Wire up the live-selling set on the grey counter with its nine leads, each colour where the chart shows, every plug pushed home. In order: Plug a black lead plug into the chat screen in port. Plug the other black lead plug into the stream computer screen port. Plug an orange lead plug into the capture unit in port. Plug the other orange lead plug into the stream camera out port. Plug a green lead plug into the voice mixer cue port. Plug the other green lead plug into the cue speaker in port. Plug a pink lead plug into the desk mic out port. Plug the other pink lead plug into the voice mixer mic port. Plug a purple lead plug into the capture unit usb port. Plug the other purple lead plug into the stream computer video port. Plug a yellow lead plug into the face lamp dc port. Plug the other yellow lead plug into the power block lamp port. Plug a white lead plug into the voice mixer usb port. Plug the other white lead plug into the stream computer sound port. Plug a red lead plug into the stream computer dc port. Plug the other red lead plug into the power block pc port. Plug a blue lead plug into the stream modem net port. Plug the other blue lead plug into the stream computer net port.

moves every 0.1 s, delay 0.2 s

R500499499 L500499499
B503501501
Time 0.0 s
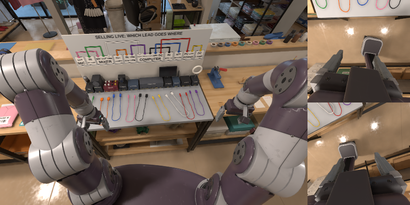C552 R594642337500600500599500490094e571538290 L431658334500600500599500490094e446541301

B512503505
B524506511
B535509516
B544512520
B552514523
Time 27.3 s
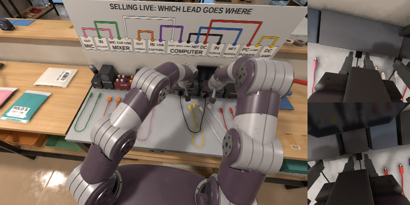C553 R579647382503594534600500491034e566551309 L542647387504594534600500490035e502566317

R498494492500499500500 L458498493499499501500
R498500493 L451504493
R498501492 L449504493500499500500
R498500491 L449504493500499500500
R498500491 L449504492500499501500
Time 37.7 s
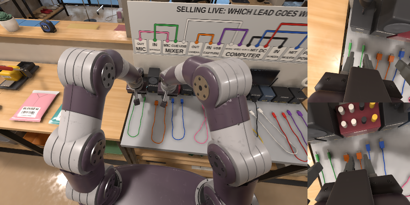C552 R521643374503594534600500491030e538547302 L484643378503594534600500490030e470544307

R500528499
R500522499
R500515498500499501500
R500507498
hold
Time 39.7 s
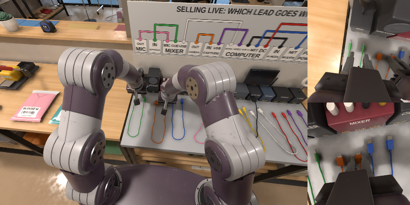C552 R521657373502594535600501493020e537553308 L484643377503594534600500490030e470544307

R502471496 L503499498
R504468493 L509500498
R511476483 L521502497
R518487473 L533504495
R523493467 L541504494
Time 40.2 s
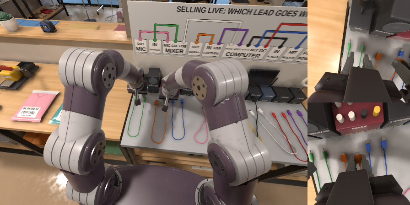C552 R522648372501594535600501493020e539547302 L485644377503594534599500490030e471544307

R524496465499501499500 L542505494
R518498472 L533503495
R512498481 L522502496
R507499489 L512501498
R503499495 L505500499
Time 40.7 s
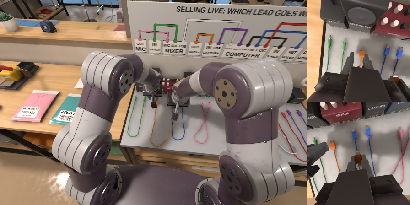C552 R532643357502594535600501493020e544539291 L504646375503594534600501490030e480547308

hold
L501499499
hold
hold
L498507500
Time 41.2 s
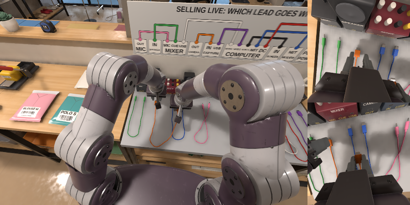C552 R534643354502594534600500493020e546538289 L508647375503594534600500490030e482548308

L497515500
L498520499500501500500
L499520499
L500517499
L500511499
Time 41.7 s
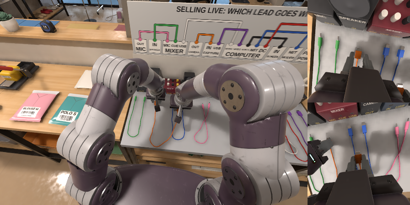C552 R534643354502594534600500493020e546538289 L507653375503594533599500489030e483550310

L499505498
L499501499
hold
L500499499501500500470
hold
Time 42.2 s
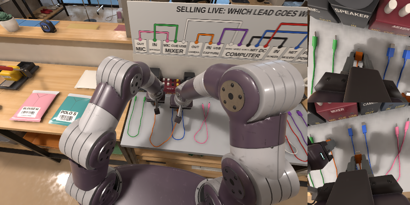C552 R534643354502594534600500493020e546538289 L507658375504594533599500489030e484553313

L500499499500500500500
hold
hold
hold
L500487499
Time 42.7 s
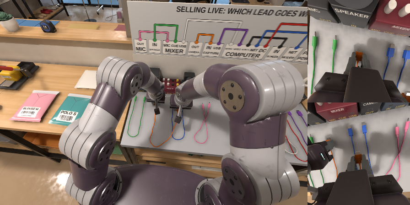C552 R534643354502594534600500493020e546538289 L507658375503594534599500489020e484553313

R500497499500499500500 L500473498501499500500
R503487498502499500500 L500460493502499500500
R507475498504500500500 L501452488503499500500
R510464498506501500500 L502448483505500499500
R513457498506501499500 L502448480506500499500
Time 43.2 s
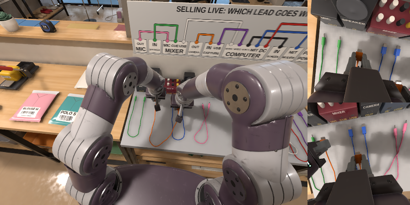C553 R535639354502593536600500494020e546537287 L507646373503593536600500490020e482548307

R514454499506501499500 L502449479506500500500
R515455500507501499500 L503449480506500500500
R519456500507501499500 L509451480506500500500
R526459500506501499500 L516455481506500500500
R538470501504501499500 L530467487
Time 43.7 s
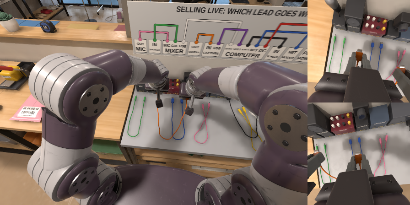C552 R543617354503588547600501492020e552531270 L509618364505588547600500490020e474535287

R548484502502501499500 L543482494502500499500
R554496503 L551495499
R556503503 L554503502500500500500
R555508504499501499500 L554507504499500500500
R551513505498501499500 L551512506498501499500
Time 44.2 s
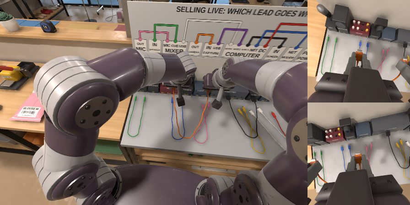C552 R565606355504585552600501492020e555529262 L529607360504586552600501491020e477534283

R541524509497501500500 L541525511497501499500
R530535514495501500500 L529536517495501499500
R516543518494501499500 L515544521494500500500
R506546519493500499500 L506548523494500500500
R501548519493500500500 L502549523494500500500
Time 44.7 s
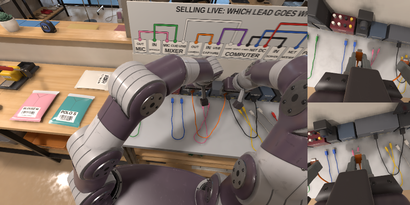C552 R587619361503589546600501491020e562532276 L550619366504589545600501490020e496545296

R501546518494500501500 L501548522494500500500
R501539516495500500500 L501545521495500500500
R500531514497500500500 L501540520497501500500
R499519510498500500500 L500530518
R499508506 L500520514500500499500
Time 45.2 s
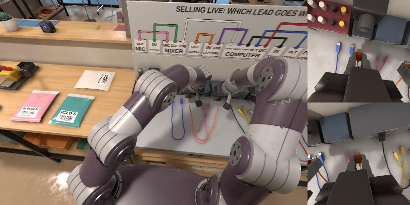C552 R588642370503593535600500491020e569543297 L552644377502594535600501491020e505562310

R499502502 L499510508
L499504503
L499501500500500500500
hold
R499499500
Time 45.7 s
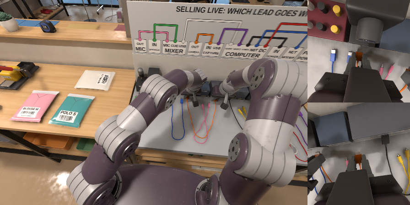C552 R589646373503594534600500491020e570547302 L552653383503594534600500490020e507570316

hold
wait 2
R498499499
L498499499
hold
hold
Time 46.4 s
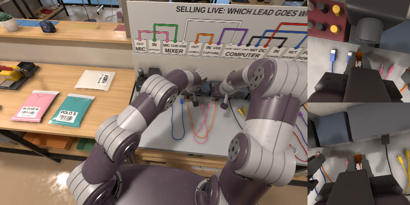C552 R589646373503594534600500491020e570547302 L552653383503594534600500490020e507571316

hold
L499499505
L500499510
L500499511
L500499510
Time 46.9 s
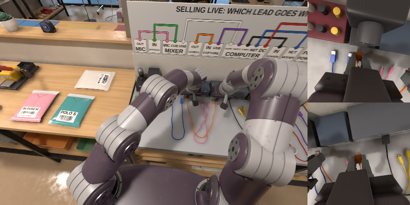C552 R588646373503594534600500491020e570547303 L552653384503594534600500490020e507571317

hold
L499499504
hold
hold
L499499504
R499499499 L499499506
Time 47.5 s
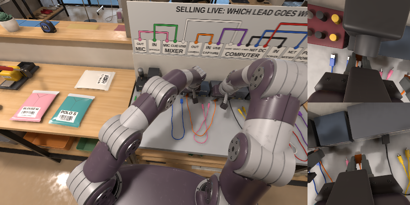C552 R588646374503594534600500491020e570548303 L552653387503594533600500490020e508575320

L499499508
L499499508
hold
L499499506
L499499502
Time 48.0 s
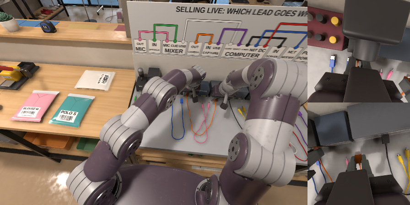C552 R588645374503594534600500491020e570547304 L553653389503595532600500490020e508576321

L498499498
hold
hold
hold
L498499498500500500514
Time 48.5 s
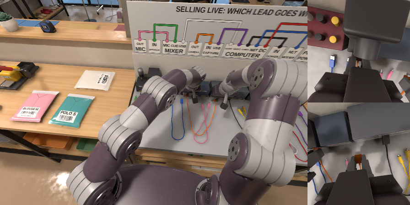C552 R588646373503594534600500491020e570547302 L552653388503594534600500490020e507575319

hold
hold
hold
hold
hold
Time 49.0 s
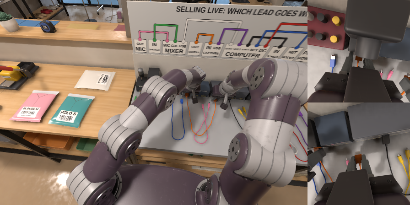C552 R588646373503594534600500491020e570547302 L552653388503594534600500490034e508574319

hold
L499489497
R498499500 L497479494
R492499500 L493474488
R485499502 L486476482
R474500505 L477485476
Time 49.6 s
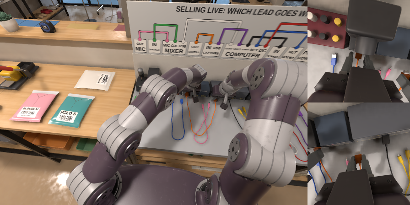C552 R588646373503594534600500491020e570547302 L552649386503594534600500490034e507571317

R465502507501500500500 L469494472
R462505509 L467500471
R466507510 L470501473
R479510510 L481500482
R491512508 L491500491
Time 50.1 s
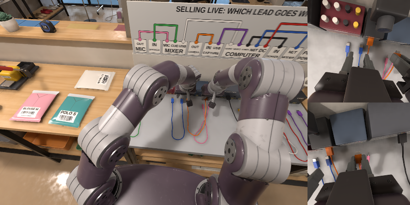C552 R574647376503594535600500491020e563548305 L541643374504594535599500490034e498556308

R498510506
hold
R499500500
hold
hold
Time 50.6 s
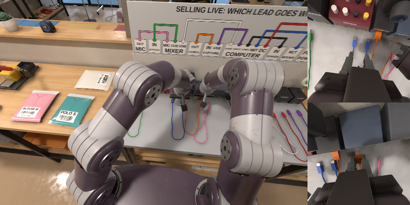C552 R569652380503594535600500491020e561552309 L536643370503594534600500490034e495552305

R500499499 L499499499
R500499500
R500499505
R500499510
R500499511
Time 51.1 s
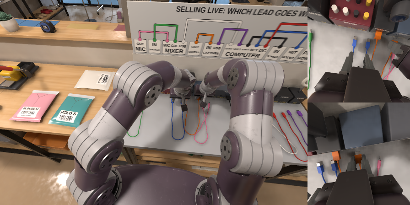C552 R569652381503594535600500491020e561552310 L536643370503594534600500490034e495552305

R500499510
R500498506
hold
hold
R500498505
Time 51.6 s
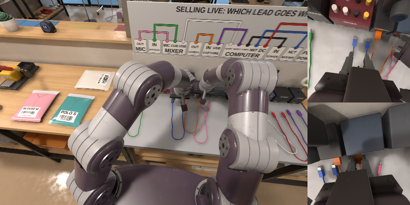C552 R569653385503594534600500491020e561554313 L536643370503594534600500490034e495552306

R500498506
R500498507
R500498507
R500498507
R500498506
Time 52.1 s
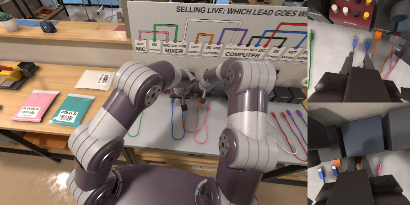C552 R569653386503594533600500491020e562555314 L536643370503594534600500490034e495552306

R499498502
R499498499
R499498498
hold
hold
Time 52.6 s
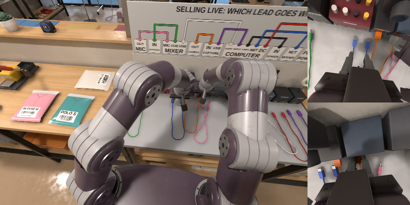C552 R569653386503594534600500491020e561555313 L536643370503594534600500490034e495552305

R499498498500500500514
hold
hold
hold
hold
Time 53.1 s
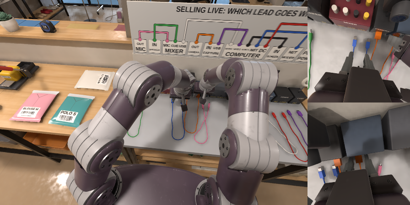C552 R569652385503594534600500491034e561554312 L536643370503594534600500490034e495552305

hold
R498488496
R499477492 L500499500500500500490
R503473485 L503500503
R508477476 L508502507501499500500
R515487467 L514505514501498500500
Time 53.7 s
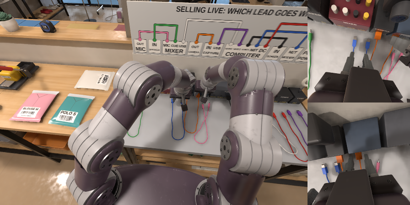C552 R569646383503594535600500491034e561551309 L536643370503594534600500490024e495552305

R519497462500499500500 L518507518500498500500
R518501467 L516506516500498500500
R513501475 L511503512
R506500486 L506501506501499499500
R502500493 L502500502
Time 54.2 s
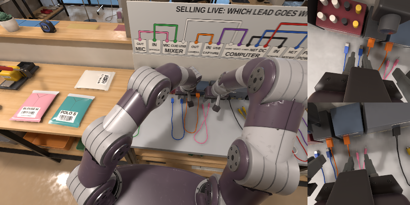C552 R578642367502593536600501492034e564543297 L543646378501594533600501493024e501560311

hold
hold
hold
L499506499500501500500
L499515499500502500500
L499520499
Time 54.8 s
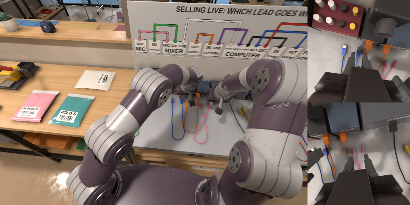C552 R579643365503594535600500491034e565542295 L545647379502594534600500494024e502562312

L499520499
L499517498
L499511498
L499505499
hold
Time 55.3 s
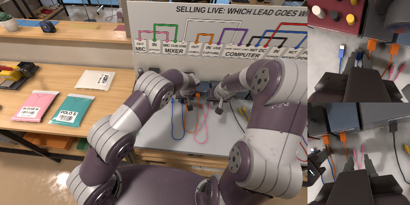C552 R579643365503594535600500491034e565542295 L545656379502594534600501492024e504566314

hold
L499499499500500500476
hold
hold
hold
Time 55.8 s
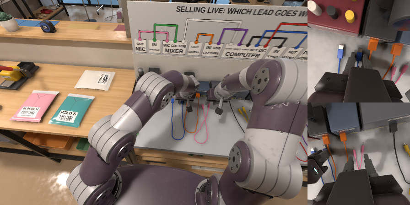C552 R579643365503594535600500491034e565542295 L545658379502594534600500492015e504567315

hold
hold
L499488499
L499479498
L497478491500501500500
L494484481500502500500
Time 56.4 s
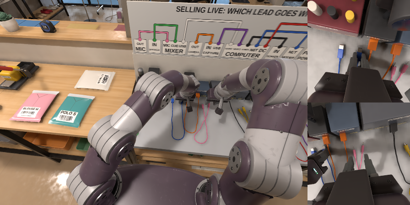C552 R579643365503594535600500491034e565542295 L545656379502594534600500492014e504566314

L490491468500502500500
L487496458500503500500
L486499455499503500500
L486501457499503501500
L489509468499502501500
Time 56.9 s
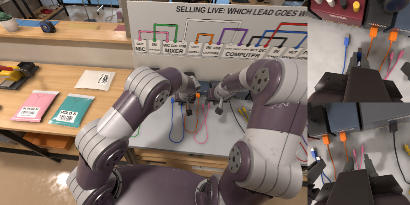C552 R579643365502594535600501491034e565542295 L541649366504594535599500489014e499556305

L493516480
L496519491499501500500
L498516496
L499509498
hold
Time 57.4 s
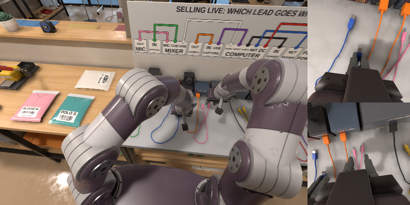C552 R579643365503594535600500491034e565542295 L537655353505594534599501485014e498553299

L499500499
hold
hold
R499499499
L499499499500500500515
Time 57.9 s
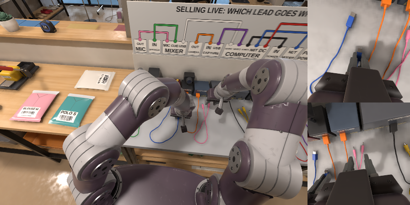C552 R579643365503594535600500491034e565542295 L537658352505594534599500485014e498554300

L499499499500500500510
hold
hold
L499493499
L499483499
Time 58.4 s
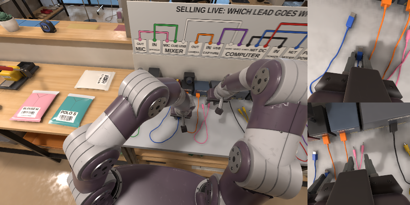C552 R579643365503594535600500491034e565542295 L537658352505594534599500485024e498554300

L499474502
L498469507500499500500
L495475518500498500500
R499499499500499500500 L492488532500497500500
L490499542500496500500
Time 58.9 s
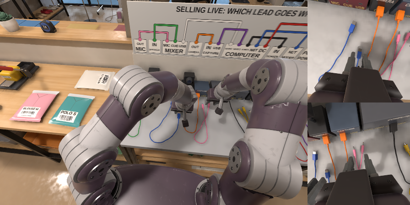C552 R579643365503594535600500491034e565542295 L537647355505594534599500486024e495549298

L489502546501496500500
R499499499500499500500 L490502541501496500500
L492501530501497500500
L495500519
L498500509501499499500
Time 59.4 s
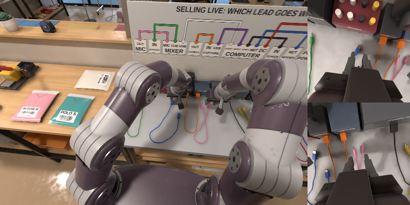C552 R579643364502594535600501493034e565542295 L532646376502594533600500493024e495554309

L499499503
L499499500
hold
hold
L499500498501503500500
L498502496501507500500
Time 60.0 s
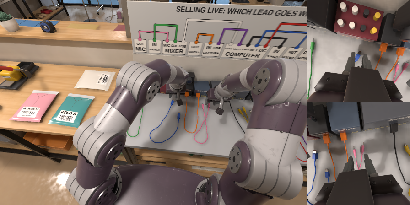C552 R579643365502594535600501493034e565542295 L531646380502594534600500494024e495557312

L498504495500511500500
L498505494500514500500
L498506493500516500500
L498507493500515500500
L498512495500510500500
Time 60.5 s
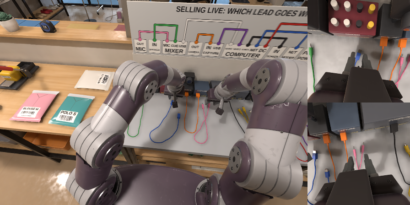C552 R579643365502594535600501493034e565542295 L531649378508594534597500476024e493556311

L498518497500506500500
L499517498
L499513498
L500506499
hold
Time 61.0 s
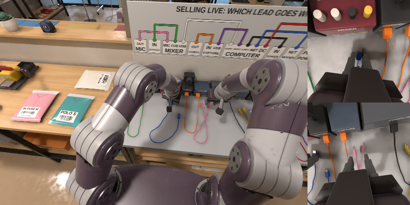C552 R579643365502594535600501493034e565542295 L530657376513594532593500462024e493558313

L499499499
L499499499500500500476
hold
hold
hold
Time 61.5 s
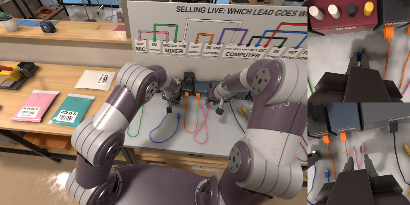C552 R579643365502594535600501493034e565542295 L530658376513594532593500463014e493559314

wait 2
L499489498500499500500
L499481496500498500500
L499485490500493500500
L499494484500488500500
L499498480500485500500
L499499478500484500500
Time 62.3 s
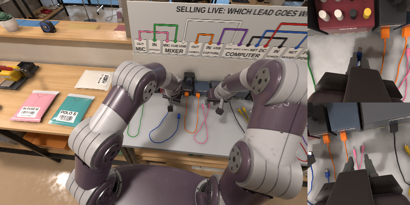C552 R579643365502594535600501493034e565542295 L530653374511594532594500467014e493555311

L498499477500483500500
L498500478500483500500
L498503482500486500500
L499506486499490500500
R499499500 L499511492499495500500
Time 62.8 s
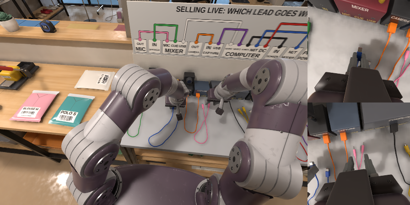C552 R579643365502594535600501493034e565542295 L530652363501594535600500496014e494553304

L499513497
Re500501500 L499509499e505503505
hold
hold
hold
